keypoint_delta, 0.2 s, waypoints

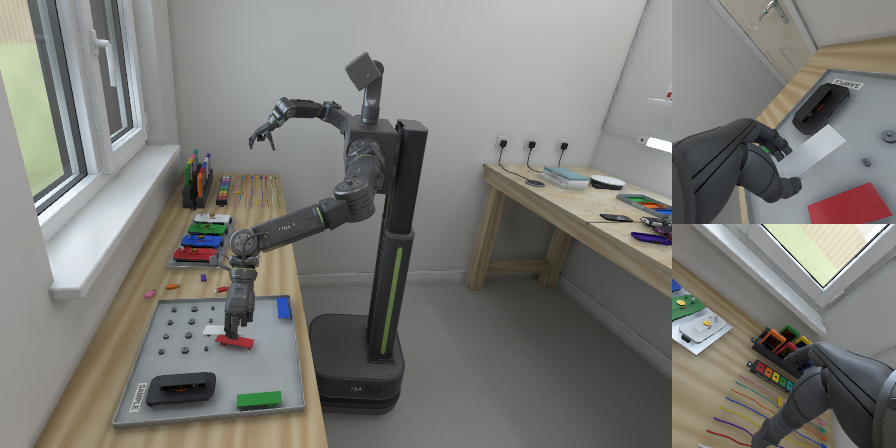R -289 442 1717, 0 100 1, -100 0 -1, 81, tips 13 -11 103, 20 90 104, 5 89 105, -8 34 55, -18 33 50. L -188 632 744, 0 100 0, -4 0 100, 27, tips 12 -19 104, 20 -58 106, 5 -59 105, -8 -36 47, -19 -35 42. Base. Camera 1525, 3 42 91, 100 -8 0

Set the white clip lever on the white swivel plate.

R501500501495500499504500499t500500500m500500500r500500499l500500499 L500499501501501485500501514t502482495i499509497m500507497r500500500l500500500 B488498441
